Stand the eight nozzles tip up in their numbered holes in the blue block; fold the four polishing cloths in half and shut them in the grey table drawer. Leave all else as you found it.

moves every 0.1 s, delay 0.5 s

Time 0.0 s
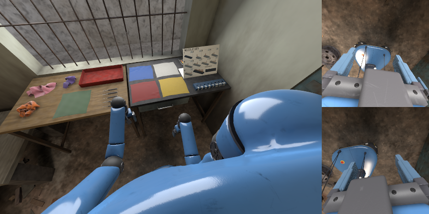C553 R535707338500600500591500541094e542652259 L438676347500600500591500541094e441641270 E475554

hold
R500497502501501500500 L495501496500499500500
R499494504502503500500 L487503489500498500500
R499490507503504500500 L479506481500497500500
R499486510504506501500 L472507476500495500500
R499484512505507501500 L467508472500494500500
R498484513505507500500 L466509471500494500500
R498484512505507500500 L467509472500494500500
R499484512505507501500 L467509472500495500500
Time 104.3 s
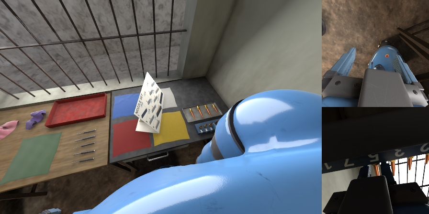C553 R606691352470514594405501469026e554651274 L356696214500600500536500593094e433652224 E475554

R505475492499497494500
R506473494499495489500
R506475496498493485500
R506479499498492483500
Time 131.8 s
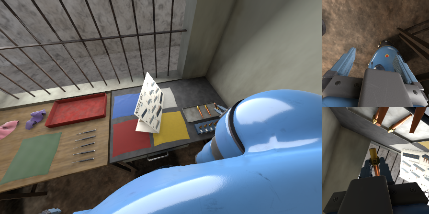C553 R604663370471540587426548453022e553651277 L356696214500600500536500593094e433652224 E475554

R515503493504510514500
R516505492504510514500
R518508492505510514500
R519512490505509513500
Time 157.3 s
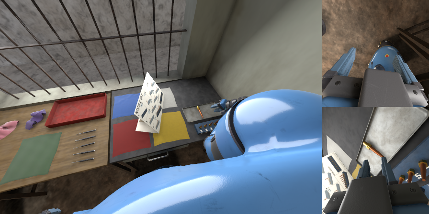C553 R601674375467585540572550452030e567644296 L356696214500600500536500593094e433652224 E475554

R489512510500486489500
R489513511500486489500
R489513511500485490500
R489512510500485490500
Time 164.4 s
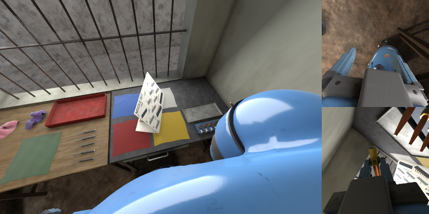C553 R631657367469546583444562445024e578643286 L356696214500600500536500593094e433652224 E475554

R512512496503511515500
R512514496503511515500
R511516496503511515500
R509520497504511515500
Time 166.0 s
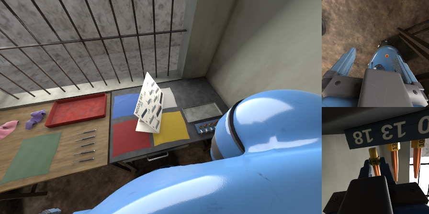C553 R647684362498515599400501498024e579643281 L356696214500600500536500593094e433652224 E475554

R499501500
R499502500
R500503500
R500504500
R500504500
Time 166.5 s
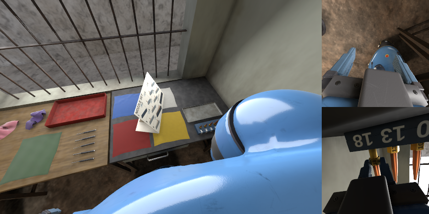C553 R647685362498515599400501498024e579643282 L356696214500600500536500593094e433652224 E475554

R500504500
R499504500
R500504500
R500504500
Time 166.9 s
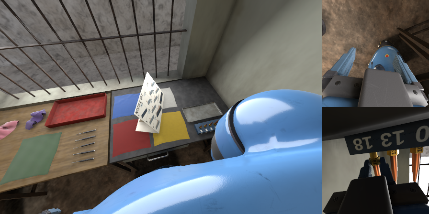C553 R647686362498515599400501498024e579643282 L356696214500600500536500593094e433652224 E475554

R500504500
R500504500
R500503500
R500503500
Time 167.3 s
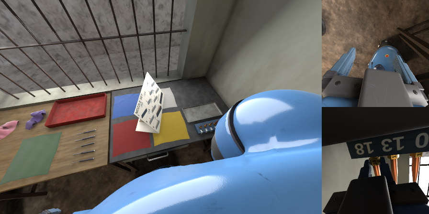C553 R647688362498515599400501498024e580642282 L356696214500600500536500593094e433652224 E475554

R500504500
R500504500
R499506500
R501500501500500500500
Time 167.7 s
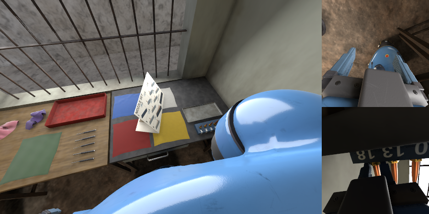C553 R647690362498515599400501498024e582641283 L356696214500600500536500593094e433652224 E475554

R500501500499500501500
hold
hold
hold
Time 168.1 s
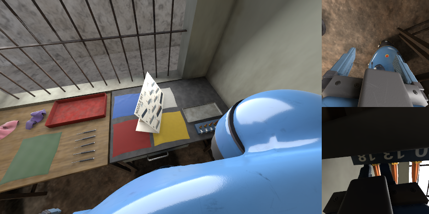C553 R647691363498514599400501498024e584640284 L356696214500600500536500593094e434652225 E475554

hold
R499501500499500500510
R499501500499500500505
hold
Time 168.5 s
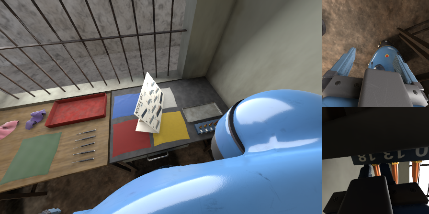C553 R647691362498515599400500498024e583641283 L356696214500600500536500593094e433652224 E475554

hold
hold
hold
hold
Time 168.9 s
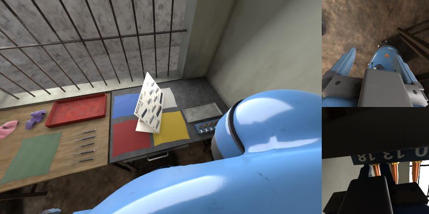C553 R647691362498515599400500498024e583641283 L356696214500600500536500593094e433652224 E475554

R500498498
R500496495
R500494492
R501493490
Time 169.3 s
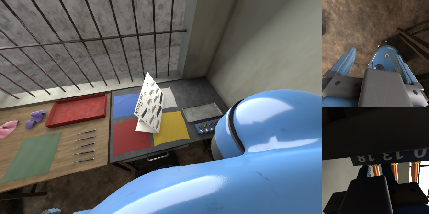C553 R647691362498516599400500498029e583641283 L356696214500600500536500593094e433652224 E475554

R500495492
R500498497
hold
hold
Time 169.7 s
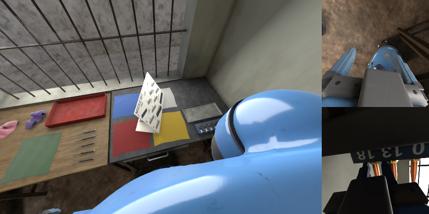C553 R647690361498516599400500498029e581642282 L356696214500600500536500593094e433652224 E475554

hold
hold
R501485496
R501471491501500500500
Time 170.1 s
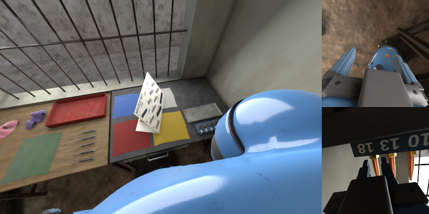C553 R647688358498516599400500498029e579643281 L356696214500600500536500593094e433652224 E475554

R497462488
R493458487
R486458488
R480460490
R473464492
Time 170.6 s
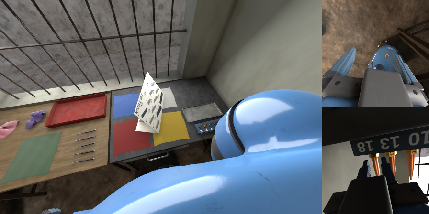C553 R647686358498515599400500498029e578644280 L356696214500600500536500593094e433652224 E475554

R468469493501499499500
R464475496501497497500
R463480498500495494500
R465486498499492490500
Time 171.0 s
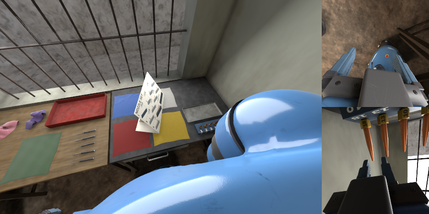C553 R644668353498515599400500498029e568648276 L356696214500600500536500593094e433652224 E475554

R468491499498489488500
R470494500498487487500
R471496500499487486500
R472497500499487486500
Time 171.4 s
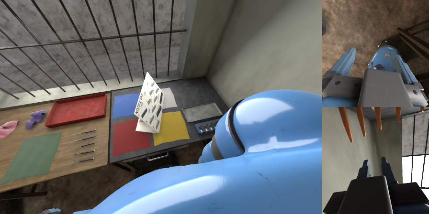C553 R632656350498515599400502498029e555651273 L356696214500600500536500593094e433652224 E475554

R473497500499487486489
R473498500499487487500
R474500500499487487500
R475500500499487487500
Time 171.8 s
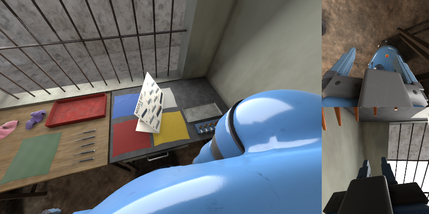C553 R616650349486520597404519482029e548652271 L356696214500600500536500593094e434652224 E475554

R475501500499487487500
R475502500499487487500
R476502500500487487500
R476502500500487487500
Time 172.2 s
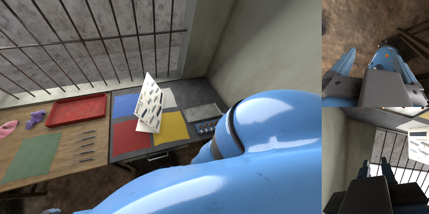C553 R603649349472526592415538464029e546652271 L356696214500600500536500593094e434652224 E475554

R477502500500487487500
R477503500500487487500
R477504500501486488500
R478504500501486488500
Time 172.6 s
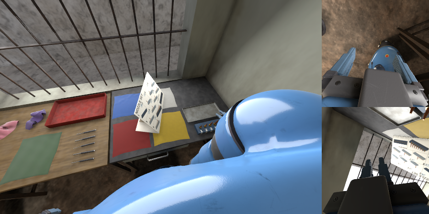C553 R592649350461534585433553448018e544652271 L356696214500600500536500593094e433652224 E475554

R479504500501487487500
R478505500501487487500
R478505500501487488500
R479505500501487488500
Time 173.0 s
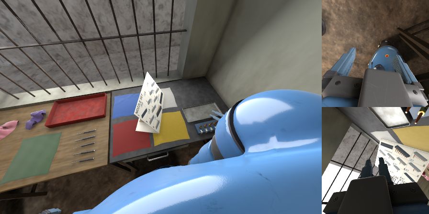C553 R582651350452544576457564437018e543652270 L356696214500600500536500593094e433652224 E475554

R479506500501486487500
R479506500502486487500
R480506500502487488500
R480507500502487488500
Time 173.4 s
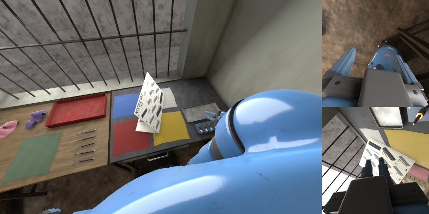C553 R572653350447552567485571432018e541652270 L356696214500600500536500593094e433652224 E475554

R480507500502487488500
R480507500502487487500
R481507500502487487500
R481508500502487488500
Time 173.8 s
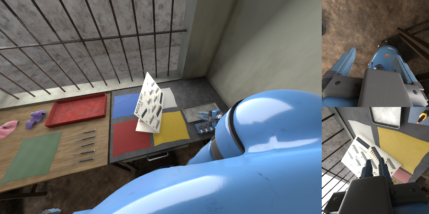C553 R562655350445562556513573433018e540652269 L356696214500600500536500593094e433652224 E475554

R481508500503487488500
R482508500504487488500
R482509500503487488500
R482509500503487487500
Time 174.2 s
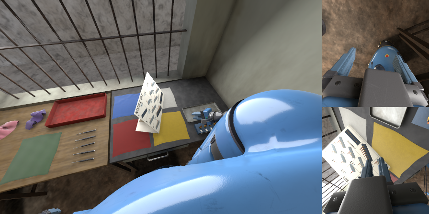C553 R554658350447570549536570439018e539652267 L356696214500600500536500593094e433652224 E475554

R482509501504487487500
R482510501504487488500
R483511501504488488500
R483511500505488487500
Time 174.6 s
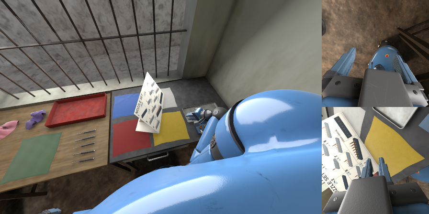C553 R545662350454579541564562453018e538652264 L356696214500600500536500593094e433652224 E475554

R483511500505487487500
R484512500505488488500
R484513500506488488500
R484514500506488488500
